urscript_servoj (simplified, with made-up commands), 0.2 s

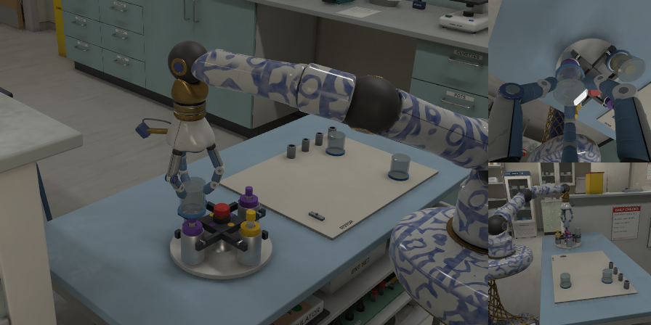R joints -69 64 -73 54 59 93 100, 494 407 186, -1 -1 -100, 16 -99 1, 41, tips 0 -27 145, 25 15 146, -25 15 145. Torso joints 527. Base. Camera -310 1124 764, 61 -66 -44, -72 -69 3
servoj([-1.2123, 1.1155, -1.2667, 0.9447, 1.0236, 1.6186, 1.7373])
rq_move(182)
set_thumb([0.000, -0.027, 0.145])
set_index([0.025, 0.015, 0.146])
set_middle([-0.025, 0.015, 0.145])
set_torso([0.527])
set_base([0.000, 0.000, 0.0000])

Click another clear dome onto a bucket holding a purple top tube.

servoj([-1.2156, 1.1155, -1.2663, 0.9538, 1.0238, 1.6127, 1.7333])
rq_move(208)
set_thumb([0.000, 0.005, 0.128])
set_index([-0.015, -0.010, 0.116])
set_middle([0.016, -0.008, 0.115])
set_base([0.000, 0.000, -0.0003])
